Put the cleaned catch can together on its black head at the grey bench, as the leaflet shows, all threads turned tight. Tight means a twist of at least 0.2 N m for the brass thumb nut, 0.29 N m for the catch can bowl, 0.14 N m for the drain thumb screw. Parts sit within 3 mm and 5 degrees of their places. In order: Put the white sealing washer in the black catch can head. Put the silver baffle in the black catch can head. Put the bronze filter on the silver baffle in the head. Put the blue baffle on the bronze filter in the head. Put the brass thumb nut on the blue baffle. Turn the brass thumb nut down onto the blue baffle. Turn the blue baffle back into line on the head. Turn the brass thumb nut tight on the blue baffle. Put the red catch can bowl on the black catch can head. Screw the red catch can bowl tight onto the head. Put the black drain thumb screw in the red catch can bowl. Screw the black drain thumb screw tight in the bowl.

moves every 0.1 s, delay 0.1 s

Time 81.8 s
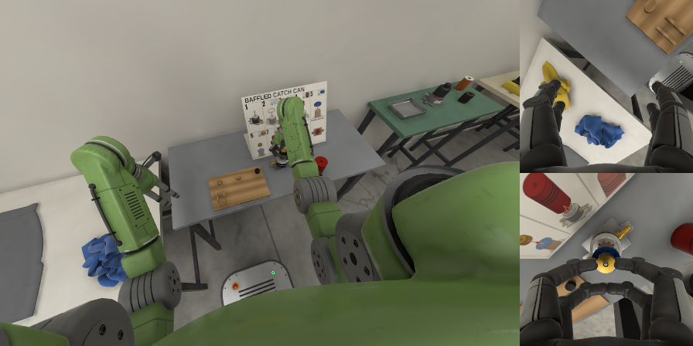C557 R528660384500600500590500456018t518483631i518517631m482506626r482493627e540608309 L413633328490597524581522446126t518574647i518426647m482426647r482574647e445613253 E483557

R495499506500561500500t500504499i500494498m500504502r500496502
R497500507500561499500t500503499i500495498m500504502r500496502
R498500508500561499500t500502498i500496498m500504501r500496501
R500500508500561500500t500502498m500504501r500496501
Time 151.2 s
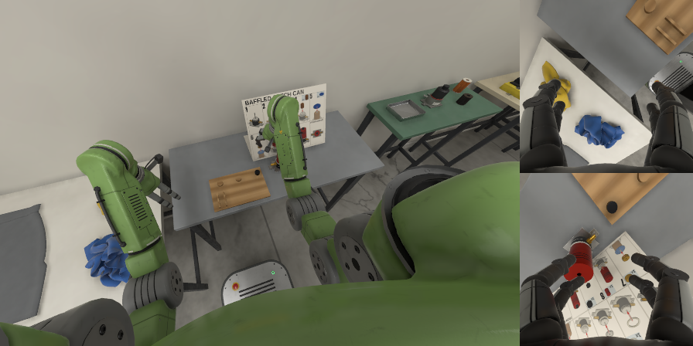C557 R513642383492595530405483526076t518450647i518542644m482541643r482459643e536623302 L413636328490597524581522446126t518574647i518426647m482426647r482574647e444617253 E483557

R475505491507456488500t500509495i500489489m500489490r500511490
R477511491505457487500t500509492i500491494m500491495r500509495
R480515491504457487500t500510488i500497498m500497498r500503498
R483519491502457486500t500511488i500497499m500497499r500503499
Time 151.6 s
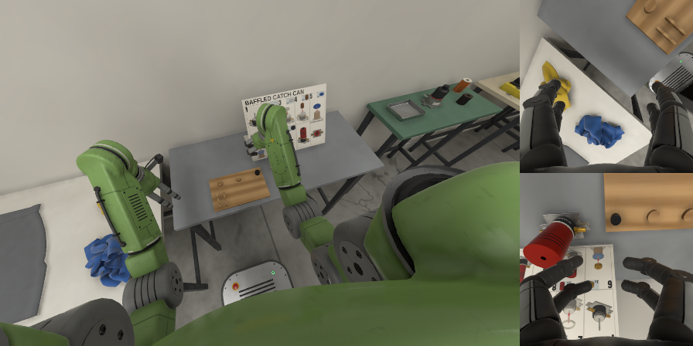C557 R502646380488594532407501462051t518462641i518528631m482528631r482472631e534625298 L413636328490597524581522446126t518574647i518426647m482426647r482574647e445617253 E483557

R485521491499457486500t500510492
R488523491496458486500t500506499
R490526491493460487500t500497505i500493498m500494498r500506498
R493527492491464488500t500494503i500499500m500499500r500501500
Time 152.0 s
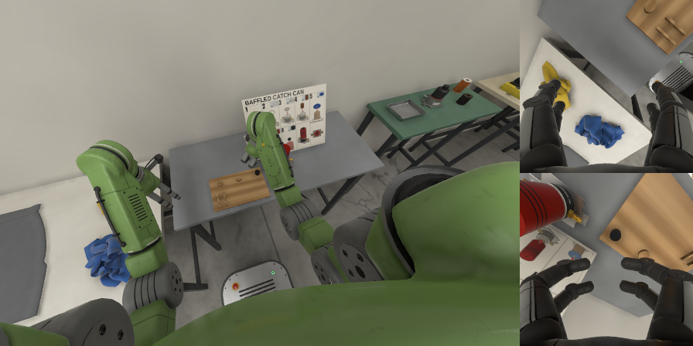C557 R496655376490597522450514415038t518472632i518527631m482526630r482474630e532624297 L413636328490597524581522446126t518574647i518426647m482426647r482574647e444617253 E483557

R495527493490468490500t500500497m500501500
R497525494490474493500
R499523495491480495500m500502501r500498501
R500519496494486497500t500503499
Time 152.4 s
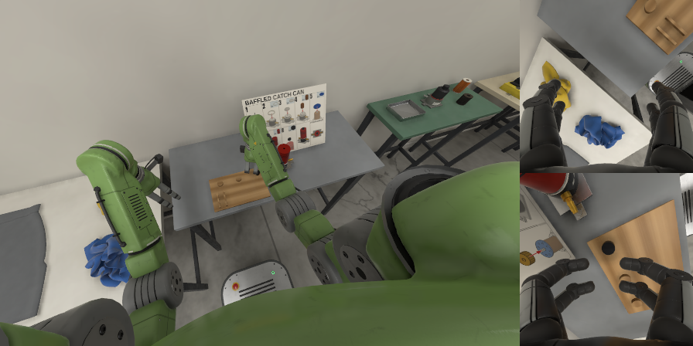C557 R495667373498600505492504400038t518471631i518525630m482526630r482475630e529621301 L413636328490597524581522446126t518574647i518426647m482426647r482574647e445617253 E483557

R500514497497490498500
R501508498499494499500t500502500
R501503499500497500500
Re501491498
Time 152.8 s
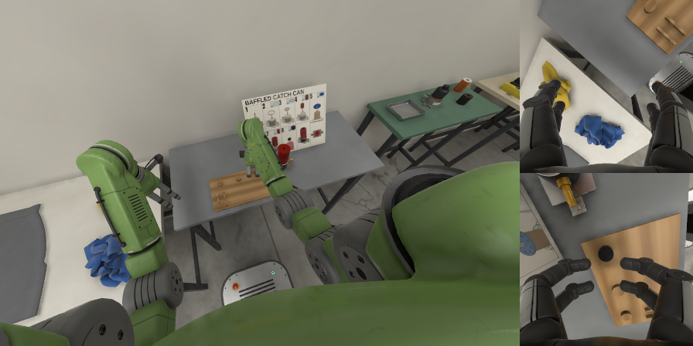C557 R495673372500600500506500400036t518473630i518526630m482526631r482474631e528621303 L413636328490597524581522446126t518574647i518426647m482426647r482574647e445617253 E483557

Re501490498
R501500499
hold
hold
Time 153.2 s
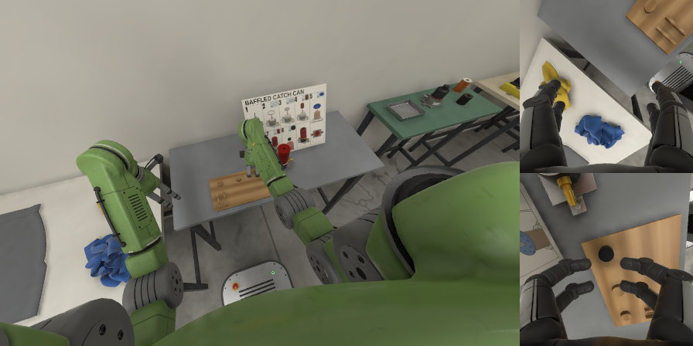C557 R495673372500600500506500400036t518474630i518526630m482526631r482474631e528619303 L413636328490597524581522446126t518574647i518426647m482426647r482574647e445617253 E483557

hold
R501505499e500507500
R501510499
R501515499
R501515500
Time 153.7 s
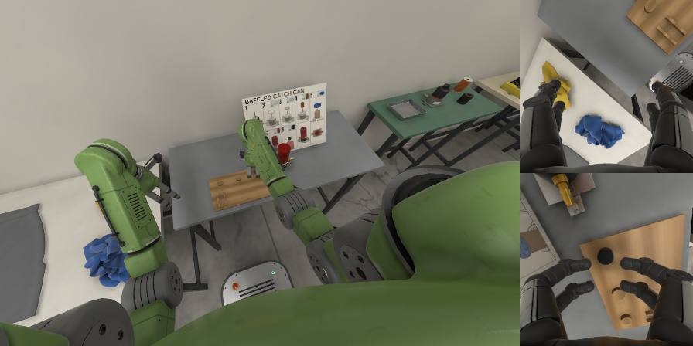C557 R495674372500600500506500400036t518474630i518526630m482526631r482474631e528620303 L413635328490597524581522446126t518574647i518426647m482426647r482574647e444616253 E483557

R501514499
R501509499
hold
hold
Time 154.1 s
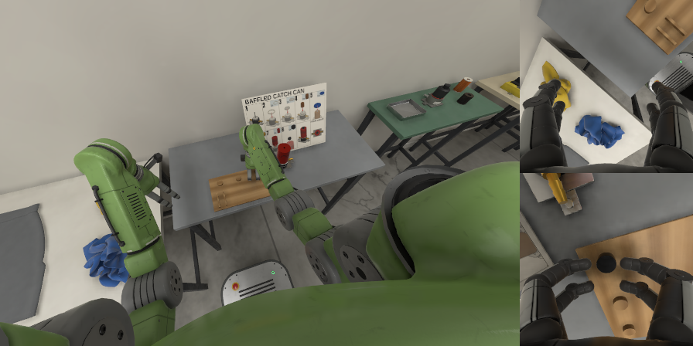C557 R495680372500600500506500400036t518474630i518526630m482526631r482474631e528621303 L413635328490597524581522446126t518574647i518426647m482426647r482574647e444616253 E483557

hold
Rt500503500i500497500m500497500r500503500
R500500499t500502500i500497499m500497499r500503499
Rt500504498i500493497m500493497r500507497
Rt500499500i500499500m500499500r500501500
